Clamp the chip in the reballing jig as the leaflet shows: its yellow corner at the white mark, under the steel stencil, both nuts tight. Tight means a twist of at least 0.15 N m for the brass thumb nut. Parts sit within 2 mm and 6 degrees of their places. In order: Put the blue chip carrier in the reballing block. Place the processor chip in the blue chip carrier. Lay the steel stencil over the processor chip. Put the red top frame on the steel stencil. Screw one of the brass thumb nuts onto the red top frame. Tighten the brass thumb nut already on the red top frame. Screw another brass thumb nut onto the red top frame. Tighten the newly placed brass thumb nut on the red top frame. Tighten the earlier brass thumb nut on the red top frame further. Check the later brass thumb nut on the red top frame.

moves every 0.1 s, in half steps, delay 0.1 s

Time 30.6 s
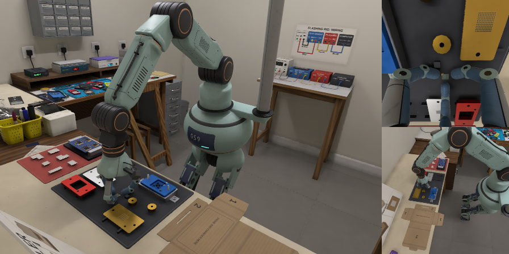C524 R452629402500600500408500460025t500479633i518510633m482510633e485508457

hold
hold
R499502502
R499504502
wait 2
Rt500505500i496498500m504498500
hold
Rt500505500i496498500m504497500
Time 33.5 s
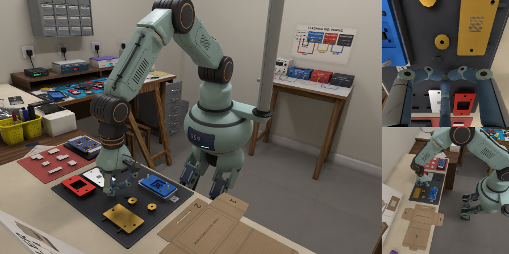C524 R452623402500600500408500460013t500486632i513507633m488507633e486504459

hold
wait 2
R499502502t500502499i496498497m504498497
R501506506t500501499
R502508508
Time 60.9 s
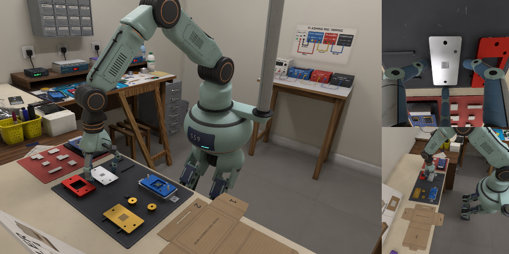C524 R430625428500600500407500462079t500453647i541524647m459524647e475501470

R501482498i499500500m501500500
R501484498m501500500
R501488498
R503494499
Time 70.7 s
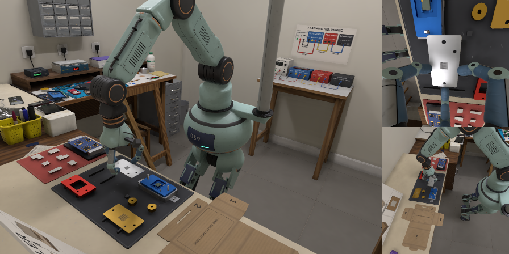C524 R453615421507599508409510461053t500463638i529517633m471516633e486494468

R549500485
R547500484
R545502483
R548502483
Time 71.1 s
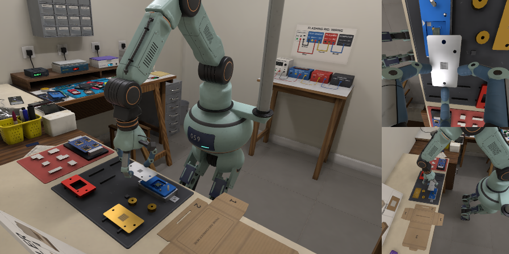C524 R463615418507599508409510461053t500463638i529517633m471516633e491492467

R549502485
R544506489
R537512490
R525512490
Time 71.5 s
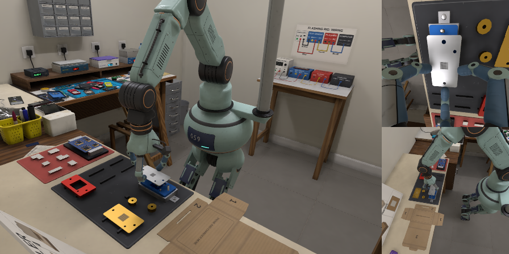C524 R473616415507599508409510461053t500463638i529517633m471516633e495491465

R516508493
R508504498
hold
hold
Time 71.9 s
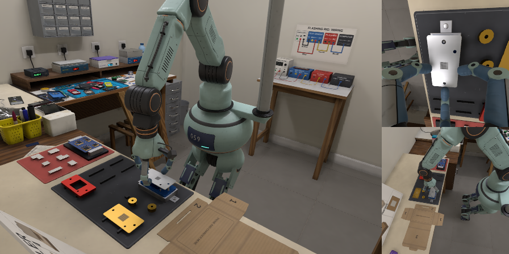C524 R476618414508599508409510461053t500463638i529517633m471516633e496492463

hold
R500504500
R500508500
R500508500499498502500
R500506500
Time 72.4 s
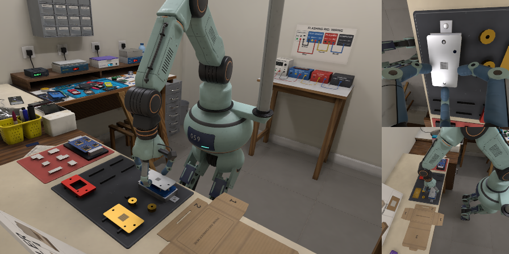C524 R476619414508599508409510461053t500463638i529517633m471516633e496493463

R500506500
R500506500
R500504500
hold
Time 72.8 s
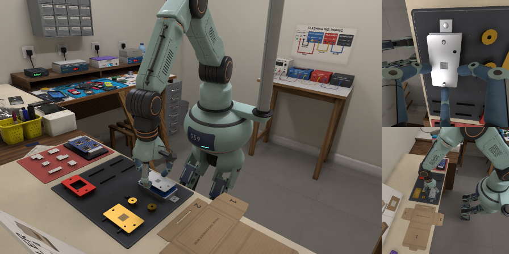C524 R476620414507599507409509460053t500463638i529517633m471516633e496493462

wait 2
R500504500
R500506500
R500508500
R500506500
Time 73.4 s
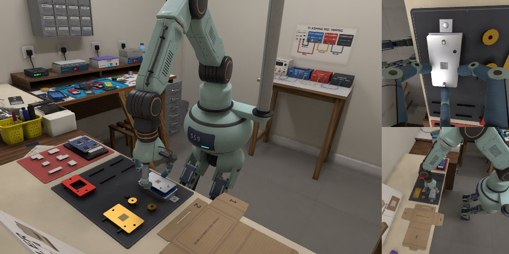C524 R476621414507599507409509460053t500463638i529517633m471516633e496494462

R500504500
hold
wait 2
Rt500504500i495497500m505498499
R500498500t500499504i501501506m499501506
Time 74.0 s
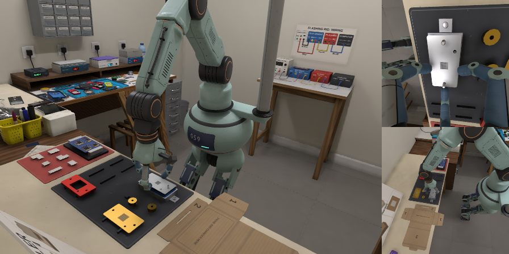C524 R476622414507599507409509460053t500463638i529517633m471516633e496494462

R500496500t500493507i508505511m491506511
R500496500t500490507i513507511m486508512
Rt500492504
hold
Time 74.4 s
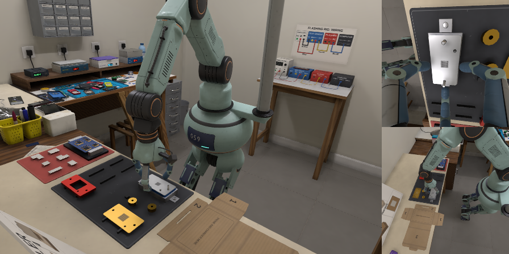C524 R476621414507599507409509460070t500456645i536521644m463521644e496494462

hold
hold
hold
hold
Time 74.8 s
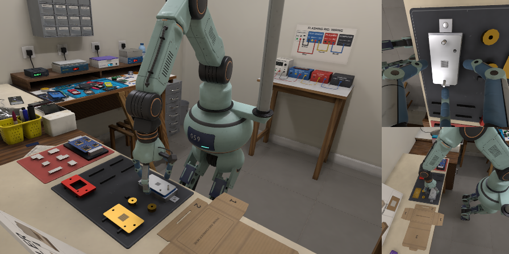C524 R476621414507599507409509460079t500453647i541524646m459524646e496494462

R500496500
R500490500
R500486500
R500482500
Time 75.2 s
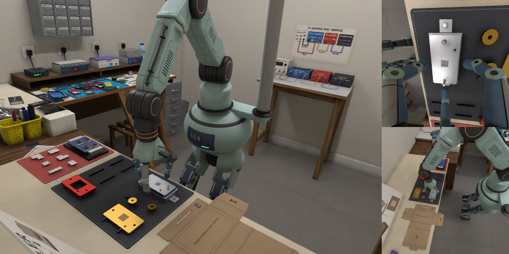C524 R476620414507599507409509460079t500453647i541524646m459524646e496493462

R500478500496500502500
R500476500494500506500
R497476501493500507500
R494480501493500507500
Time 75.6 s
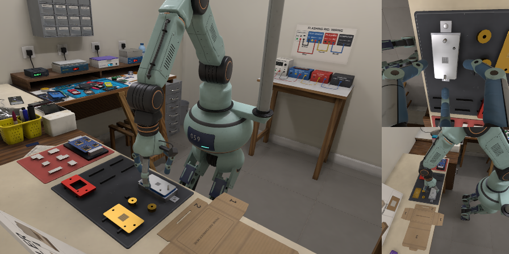C524 R476616414505600505409506460079t500453647i541524646m459524646e498490465

R496484500494500506500
R497490501495500504500
hold
hold
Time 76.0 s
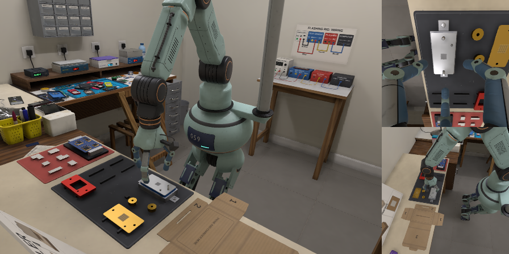C524 R475612414500600500409500460079t500453647i541524646m459524646e499486468

hold
Rt500498501i501500501m499501501
Rt500490502i509505502m491505502
Rt500478502i519511502m481511502
Rt500474500i525514500m475514500
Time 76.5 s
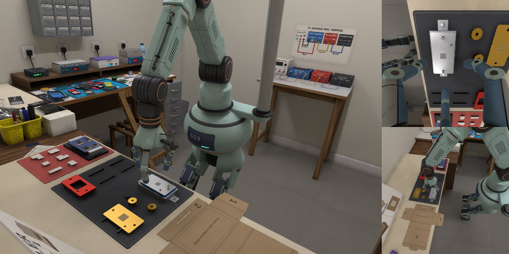C524 R475612414500600500409500460086t500449648i544525647m456525648e499486468

Rt500479498i521512498m479512498
Rt500487498
Rt500492498
Rt500496499
